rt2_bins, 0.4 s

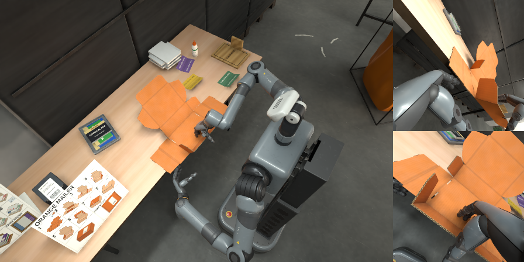R 430 -1 943, -30 2 -95, 95 -6 -30, 93, tips 17 -8 123, 28 100 125, 6 103 124, -17 101 121. L 415 203 890, 6 -100 4, -95 -4 32, 96, tips 17 13 122, 29 -105 124, 6 -106 125, -18 -107 121. Base. Camera 11 598 2237, 32 -40 -86, -82 -57 -4

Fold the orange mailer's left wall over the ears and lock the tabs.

0 123 129 122 128 128 128 12 128 118 125 127 122 128 128 120 128 129 122 128 128 128 128 128 128 128 0 128 128 128 128 128 128 128 128 128 128 128 128 128 128 128
